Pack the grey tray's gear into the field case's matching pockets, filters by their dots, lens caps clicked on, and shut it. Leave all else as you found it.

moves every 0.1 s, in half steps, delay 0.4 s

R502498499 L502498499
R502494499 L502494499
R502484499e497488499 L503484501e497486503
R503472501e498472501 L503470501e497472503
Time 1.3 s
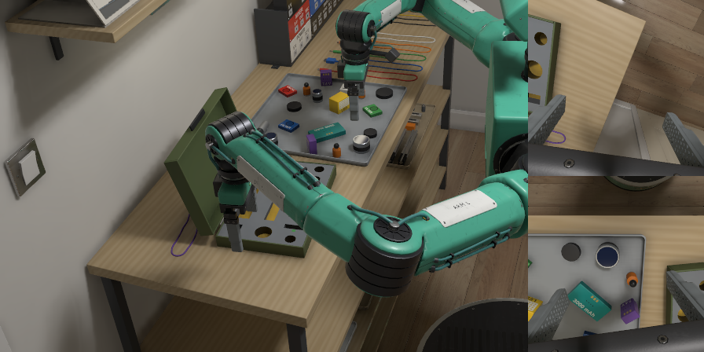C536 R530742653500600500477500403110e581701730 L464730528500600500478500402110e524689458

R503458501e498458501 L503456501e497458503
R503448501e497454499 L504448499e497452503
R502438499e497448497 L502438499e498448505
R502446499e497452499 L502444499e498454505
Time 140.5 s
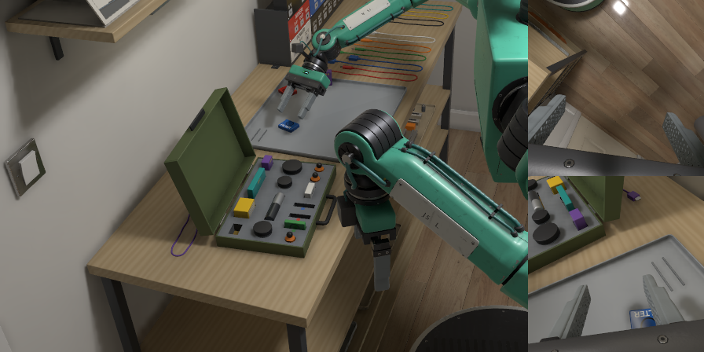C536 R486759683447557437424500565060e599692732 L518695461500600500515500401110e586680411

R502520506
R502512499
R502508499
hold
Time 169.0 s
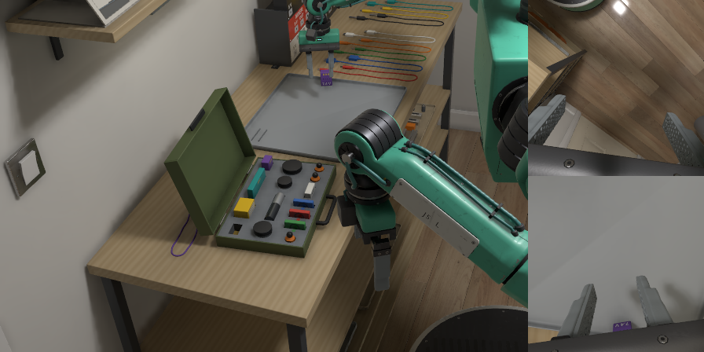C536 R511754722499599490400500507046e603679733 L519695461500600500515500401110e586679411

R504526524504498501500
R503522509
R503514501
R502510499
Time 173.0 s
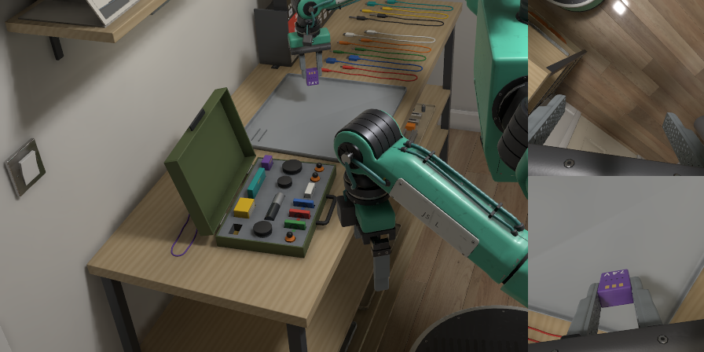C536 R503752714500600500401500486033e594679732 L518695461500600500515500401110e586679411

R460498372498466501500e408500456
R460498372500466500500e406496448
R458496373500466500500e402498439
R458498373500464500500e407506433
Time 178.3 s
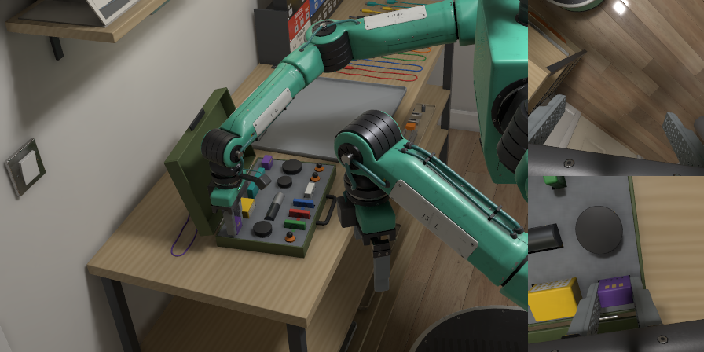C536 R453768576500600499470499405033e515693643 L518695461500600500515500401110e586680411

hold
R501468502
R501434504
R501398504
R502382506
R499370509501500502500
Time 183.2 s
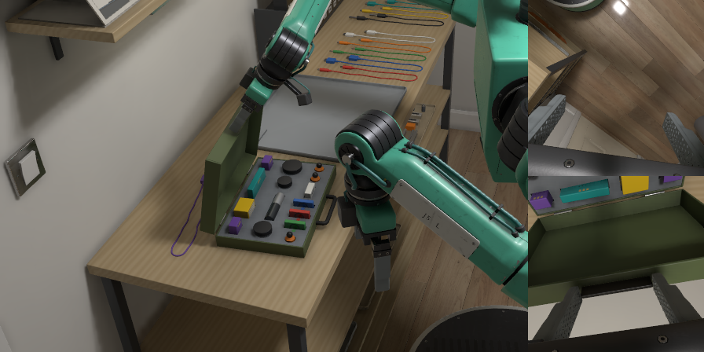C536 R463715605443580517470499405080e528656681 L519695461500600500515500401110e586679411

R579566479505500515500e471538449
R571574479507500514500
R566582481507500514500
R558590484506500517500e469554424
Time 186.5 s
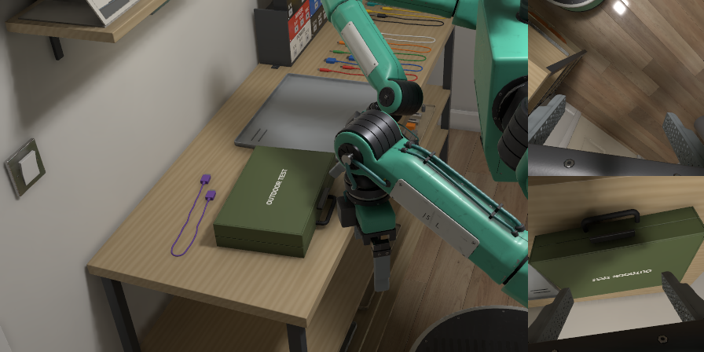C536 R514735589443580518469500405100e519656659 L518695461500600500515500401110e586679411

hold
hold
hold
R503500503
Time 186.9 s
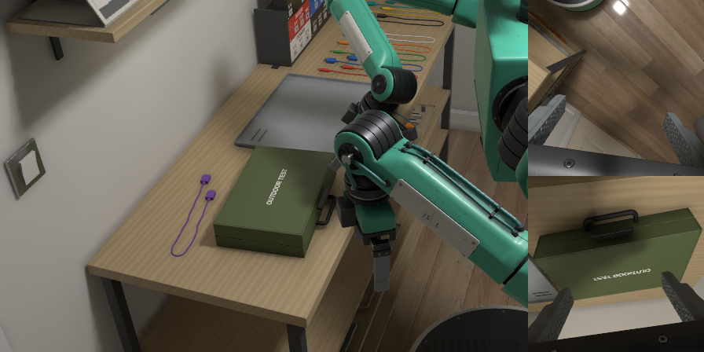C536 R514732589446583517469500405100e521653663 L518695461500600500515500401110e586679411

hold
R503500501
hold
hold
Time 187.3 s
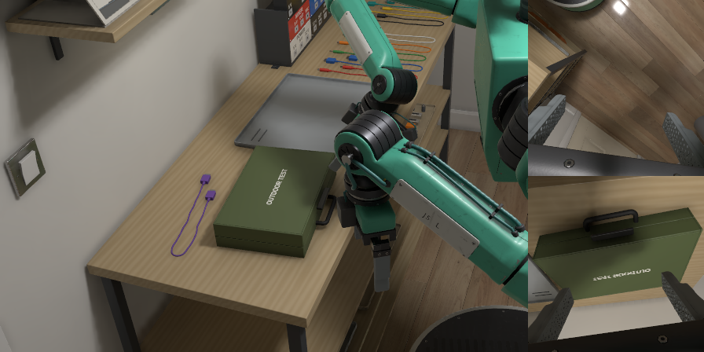C536 R514733589446583517469500405100e521653663 L518695461500600500515500401110e586679411

hold
hold
hold
hold
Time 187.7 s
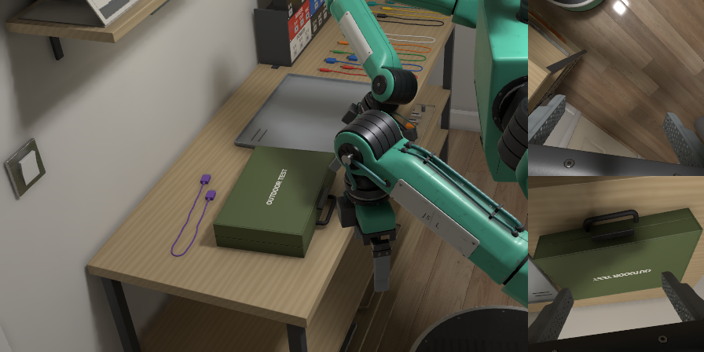C536 R514733589446583517469500405100e521653663 L518695461500600500515500401110e586679411

done
